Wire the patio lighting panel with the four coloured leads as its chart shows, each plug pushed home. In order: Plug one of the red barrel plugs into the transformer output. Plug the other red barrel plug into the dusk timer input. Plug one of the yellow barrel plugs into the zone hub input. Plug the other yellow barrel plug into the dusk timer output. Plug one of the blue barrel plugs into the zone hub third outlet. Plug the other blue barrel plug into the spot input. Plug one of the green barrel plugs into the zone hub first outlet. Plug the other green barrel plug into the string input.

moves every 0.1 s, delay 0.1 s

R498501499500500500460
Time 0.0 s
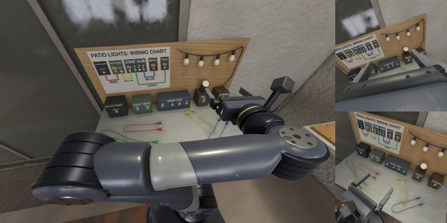C544 R546556329496514599600500504110e460553266

R505500503500500501460
R515500510501500503460
R525502519501499506460
R532506528500499508460
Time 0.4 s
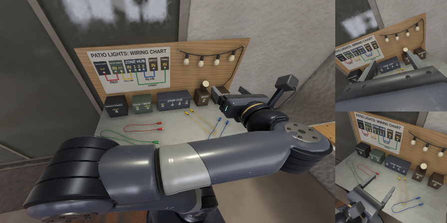C544 R549556331495514599600503505087e465550261

R533512536499499508460
R529519541497500508467
R522524541496501507500
R517528542495501507500
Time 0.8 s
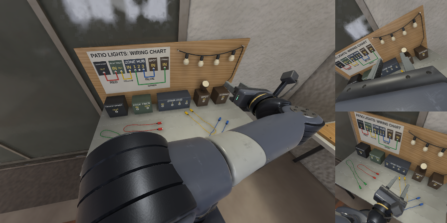C544 R564562348492516598599516506046e487538254

R512532543494501506500
R506535543493501505500
R494531542494503502500
R481525541495504499500
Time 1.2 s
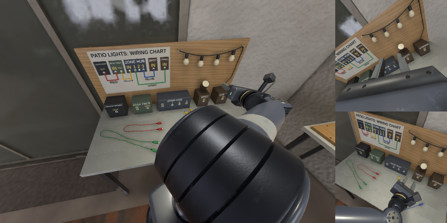C545 R568576367491524597597524503036e507532258

R471519536495505497500
R465516530495507496500
R463517522495509496500
R463521514495509497500
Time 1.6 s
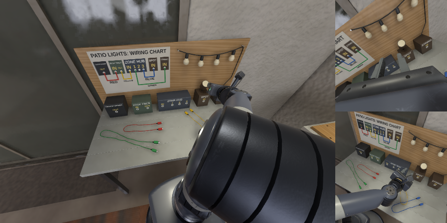C545 R556584381501531595598520493036e514531258

R463524507495509498500
R464524501494510498500
R464523495494510498500
R465521491495510499500
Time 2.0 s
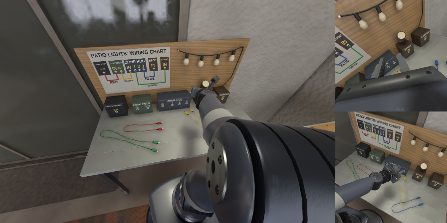C545 R542593384516539591596515477036e518531255

R466519485497511499500
R468517480497512499500
R468514474498512500500
R469512470498513502500
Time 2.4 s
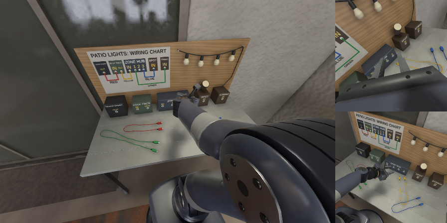C545 R528600377531543585591512460036e523531255

R470513471498515503500
R468517475497516503500
R465523485495517503500
R465528496493518502500
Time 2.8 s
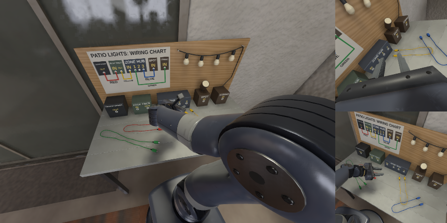C544 R515606365547546575580513441036e525531262

R465533505493518502500
R467535511493518502500
R470536515494518502500
R471538517495518503500
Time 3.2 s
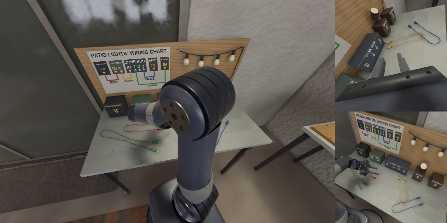C545 R501619367564554555561508421036e507533284

R472539518495518504500
R472539519495517504500
R471541519495517504500
R471542519496516505500
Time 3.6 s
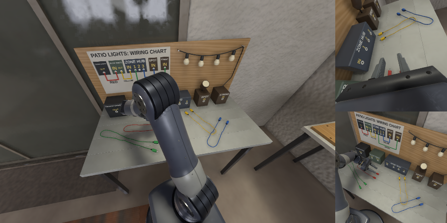C545 R489636375573561532537504407036e488545305

R474540517497514505500
R479535514497511505500
R485526509497508503500
R491518505498504502500
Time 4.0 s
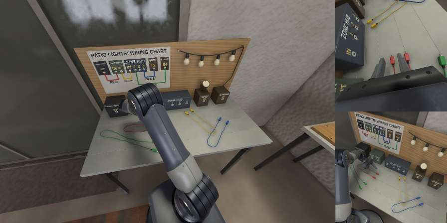C545 R479652382573567514517501402036e477561320

R496510501500502501500
R498504499
R499501499500500500500
hold
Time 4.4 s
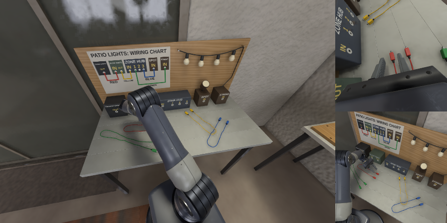C545 R477655383573567511514500401036e475566324

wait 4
R498501499
hold
hold
R500503499
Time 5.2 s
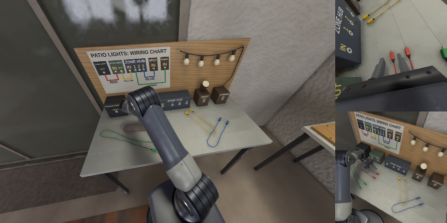C545 R477655383573568511514500401036e475566324

R506514500500499500500
R512525501
R513525500
R509519500
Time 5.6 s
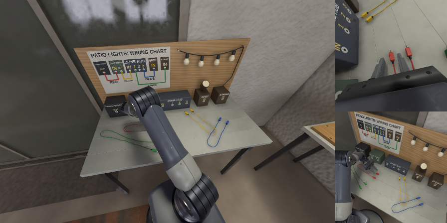C545 R480661384573568511515500401036e475568326

R504510500
hold
hold
R499500499500499500464
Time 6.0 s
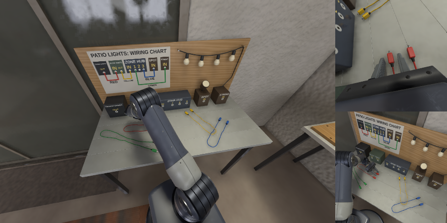C545 R483666384573568511515500401036e475569327

hold
hold
hold
hold
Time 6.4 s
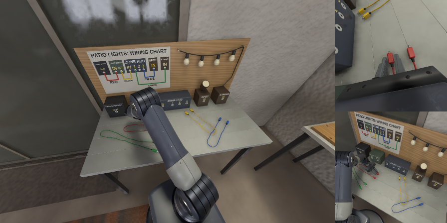C545 R482666384573568512516500401017e475569327

hold
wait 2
R497489499500499500500
R493476499501496500500
R485469498501489500500
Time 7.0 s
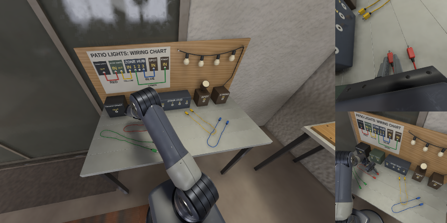C545 R482665384573568512516500401014e476568326

R478470497500484500500
R472475497500482500500
R470482496500481499500
R468488496500481499500
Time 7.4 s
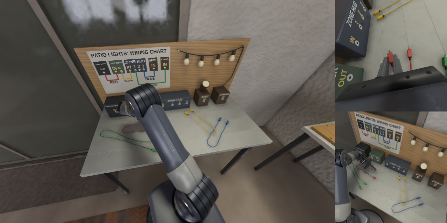C545 R473651383568568527537500407014e476560318

R466491496500481500500
R464493496500481501500
R463495495500481500500
R464498495500481500500
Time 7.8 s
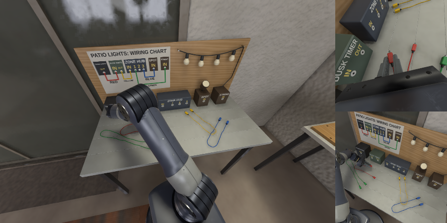C545 R459647382558568545562500421014e473556310

R463499495500481500500
R463500495500482501500
R462500495500481501500
R462501495500481500500
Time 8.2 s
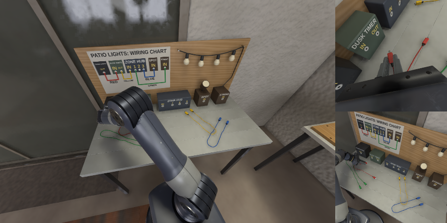C545 R445646380545568558579499439014e470555305

R462502496500481500500
R462503498499481500500
R462503500500481500500
R461504502500481501500
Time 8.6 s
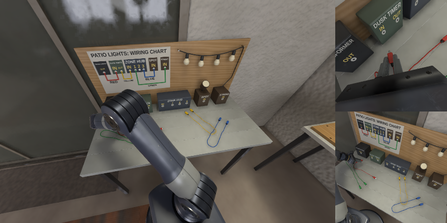C545 R427646379525568569594499467014e467556302

R462505505500481501500
R464507510501480500500
R466509514501481500500
R472511520501484500500
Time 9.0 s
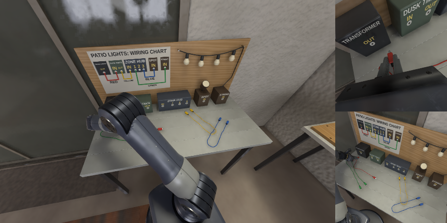C545 R411648381504568573600499495014e464559303

R478511524501487500500
R486509520501491501500
R494506513500496501500
R498503506
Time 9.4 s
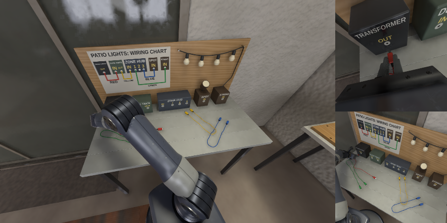C545 R402653390489568573599500515014e462564308

hold
hold
hold
hold
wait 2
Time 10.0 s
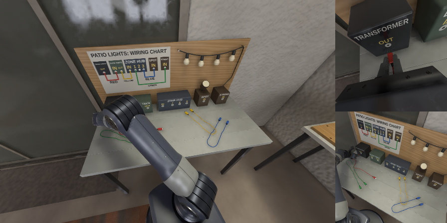C545 R401653392488568573599500516014e462565309

R499501504
R498501508
R498501509
R498501508
R498500507
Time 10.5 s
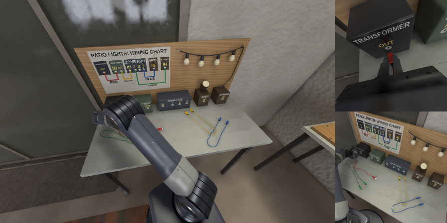C545 R401653395489568573599500516014e462566311

R498500508
R497500509
R498501510
R498501509501500500500
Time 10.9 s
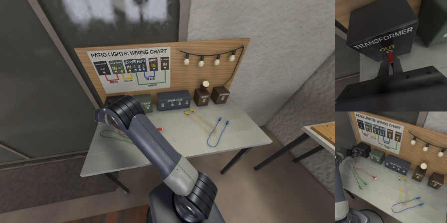C545 R400653398488568572599500516014e462568312

hold
R500501501
R500501498
R500501497
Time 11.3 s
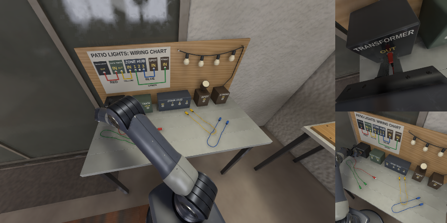C545 R400653399488568572599500516014e462569313

hold
hold
R501501498500500500514
hold
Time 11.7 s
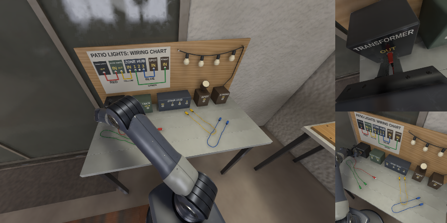C545 R400653399488567573599500516014e462568312

hold
hold
hold
hold
R500490493501502500508
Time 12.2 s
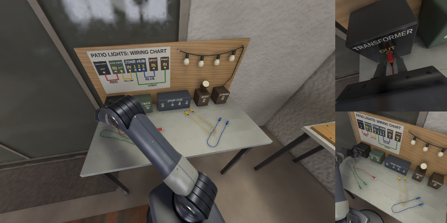C545 R401653398488568573599500516028e462568312

R503480486501504500500
R513477482500509500500
R524483483499515500500
R529490486499518500500
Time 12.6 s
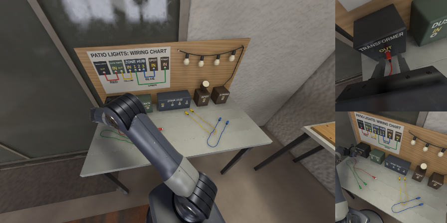C545 R405645393495567574600501507036e464563308

R531496488498519500500
R532500490498519499500
R531501491499519499500
R530502491500519499500
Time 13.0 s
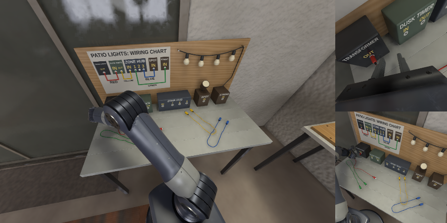C545 R418643388515569571598500479036e466559306

R530502491500519500500
R531502491500519500500
R531502491500518499500
R531502490500519499500
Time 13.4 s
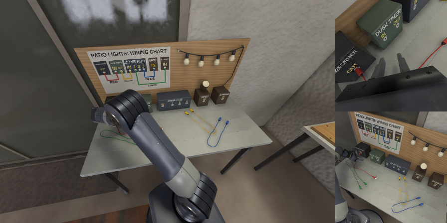C545 R432644385534569564588500453036e467558306

R530502490500519500500
R530503491501519500500
R530504491500519499500
R530504490500518499500
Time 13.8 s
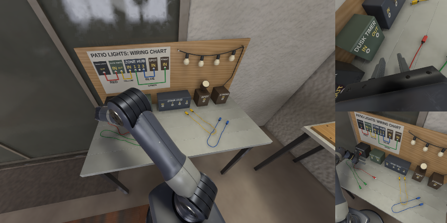C545 R446645381551568553572501430036e469557307

R529504490500518499500
R529504490500519499500
R529505490500519500500
R528505490500519500500
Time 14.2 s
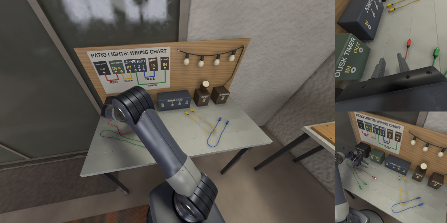C545 R459646377564568537550500413036e471558310

R528506490500519500500
R527509490500518500500
R526510489500518499500
R523512491500516499500
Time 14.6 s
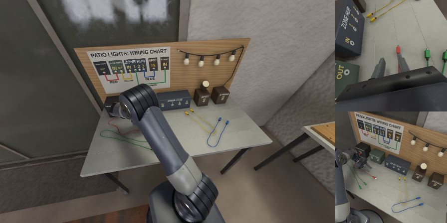C545 R471649373571568518524500403036e474558314

R518514493500513500500
R512514494500509500500
R506512496500505500500
R501507498
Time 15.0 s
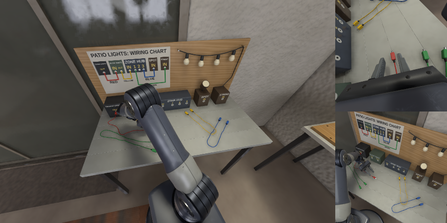C545 R478654370573568505507500400036e476560318

R499503499500501500500
hold
hold
hold
R506514500
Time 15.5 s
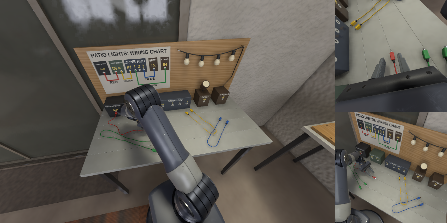C545 R479656370573568504505500400036e475561319

R513526500
R513526500
R509518499
R504510499
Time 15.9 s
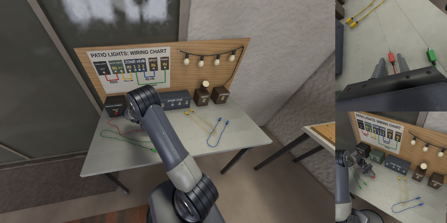C545 R483663370574568504505500400036e475564322

hold
hold
R499501499500500500464
hold
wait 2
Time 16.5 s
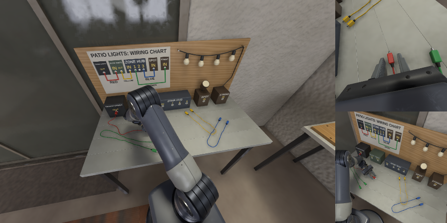C545 R484666370573568504505500400036e475565323

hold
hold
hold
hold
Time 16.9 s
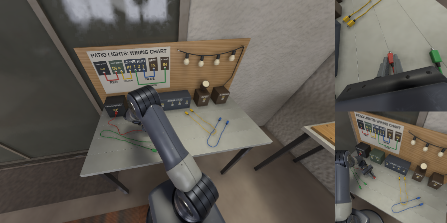C545 R484666370573568504505500400015e475565323

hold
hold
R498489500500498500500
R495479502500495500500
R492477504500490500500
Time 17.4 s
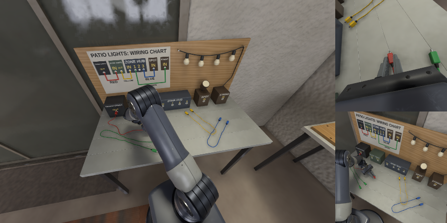C545 R484663370573568506508500400014e476564322

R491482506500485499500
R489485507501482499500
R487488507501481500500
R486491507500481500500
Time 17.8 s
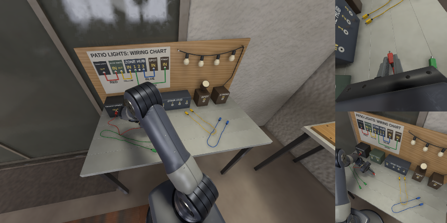C545 R479655374570567522530500405015e477558316

R485493508500481500500
R483494509501482500500
R483496508501482500500
R482497508500481500500
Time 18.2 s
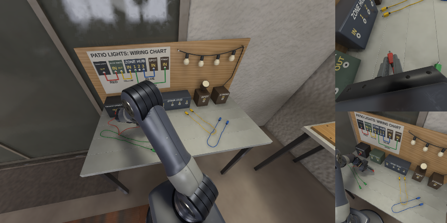C545 R473652377562567541555500417014e477554311

R482498508500481500500
R481499509500482500500
R481499508500482500500
R481499508500481500500
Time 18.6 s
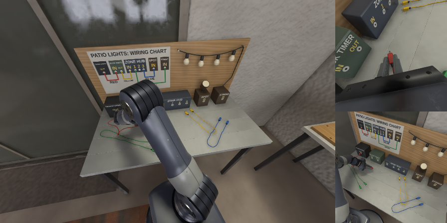C545 R465651381548567556576500435014e478552308

R481500508500481500500
R481501508500482500500
R481501509501482501500
R481501509500481501500
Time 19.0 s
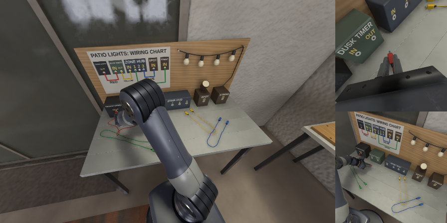C545 R457650385531567567591500458014e479550306

R482501509500481500500
R482501509500481500500
R482502509500482500500
R482502510500482500500
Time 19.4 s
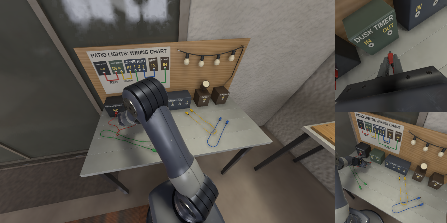C545 R450651390510568573599500486014e481549306

R483503511500482500500
R485503512500484500500
R487504513501487499500
R490505512501491500500
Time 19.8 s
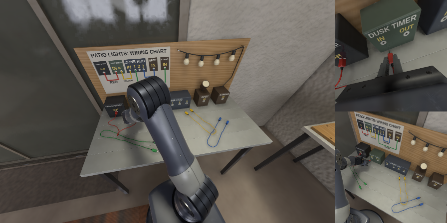C545 R443652395493568573599500510014e483549309

R494504510
R497502506
hold
hold
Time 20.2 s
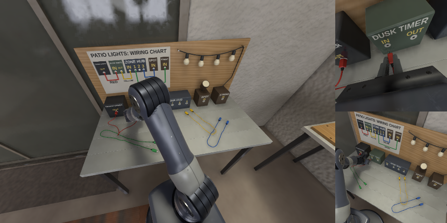C545 R441653398488568573599500516014e483551312

hold
R499500499500499500500
hold
R499501499500500500500
hold
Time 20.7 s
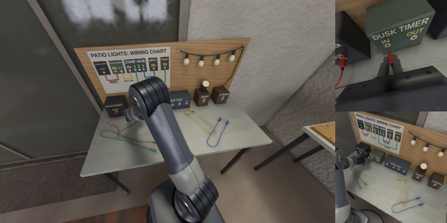C545 R441653398488568573599500517014e483551312

hold
hold
R498500504
R497501509
R497501510
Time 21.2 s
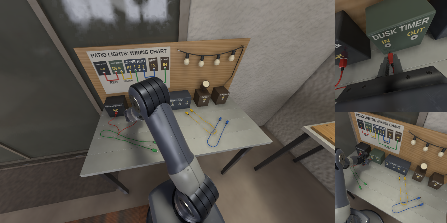C545 R441653399488568573599500517014e482552313

R497500508
R498500507
R498501507
R497500509
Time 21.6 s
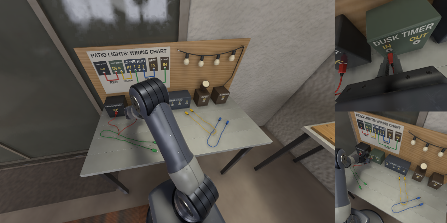C545 R440653403488568573599500517014e482553315

R497500511
R498501509
hold
R499501502
